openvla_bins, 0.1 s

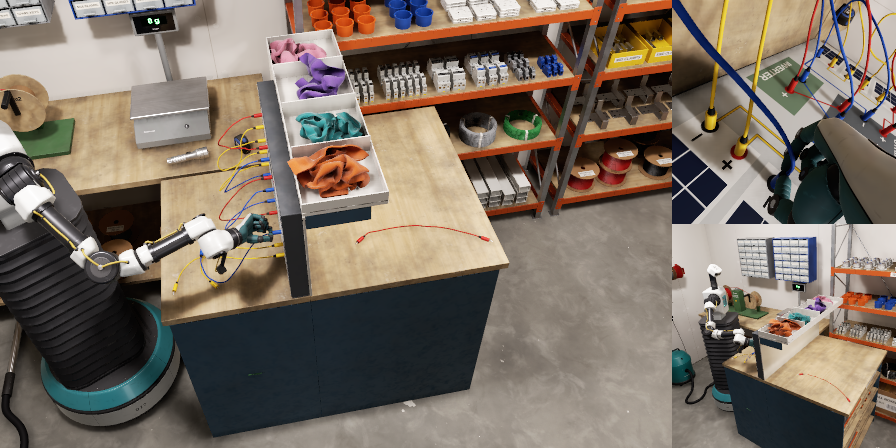R -192 26 2037, 98 2 22, -18 -52 84, 0, tips 19 36 103, 20 57 105, 6 44 64, -10 42 57, -22 42 52. Base. Camera 1691, -3 -68 -73

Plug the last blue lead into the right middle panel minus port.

125 128 127 128 128 128 0 128 124 128 127 133 129 128 128 128 128 128 128 128 128 128 128 128 128
